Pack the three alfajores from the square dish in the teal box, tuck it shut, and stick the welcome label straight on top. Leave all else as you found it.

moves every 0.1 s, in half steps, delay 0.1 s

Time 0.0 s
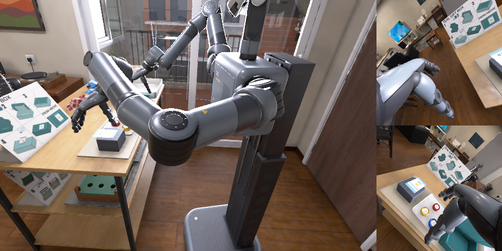C531 R435600508500600500402500481096t517487622i529606624m506607625r482607621e531502535 L423590402500600501598500518096t517513622i529394623m506393625r482393621e497553332

hold
L507498490
L516498477
L529496457
L543492437
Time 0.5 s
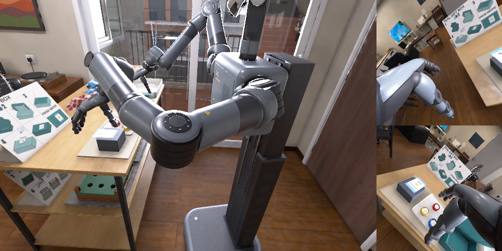C531 R435600508500600500402500481096t517487622i529606624m506607625r482607621e531502535 L425590399499600500598500518096t517513622i529394623m506393625r482393621e499553330

L554490421
L561490413
L565488408
L563488407
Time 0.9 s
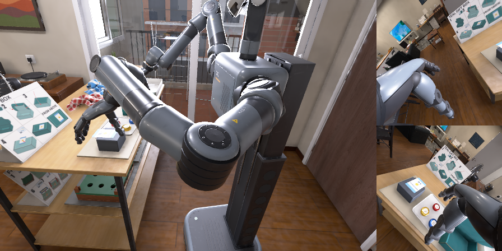C531 R435600508500600500402500481096t517487622i529606624m506607625r482607621e531502535 L439587379499600500598501518096t517513622i529394623m506393625r482393621e519549313

L563488407
L565490408
L565490408
L563488407
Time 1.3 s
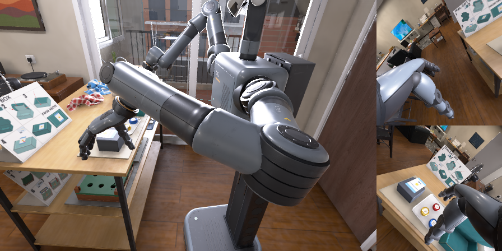C531 R435600508500600500402500481096t517487622i529606624m506607625r482607621e531502535 L452585359499600500598501518096t517513622i529394623m506393625r482393621e545540304

L558488414501500498500
L552490424
L540492440
L526494457
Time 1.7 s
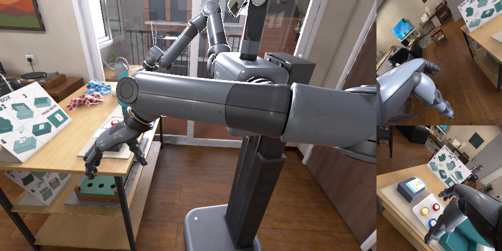C531 R436600508500600500402500481096t517487622i529606624m506607625r482607621e531502535 L464583342499600500598501518096t517513622i529394623m506393625r482393621e569524309

L514498476
hold
hold
hold
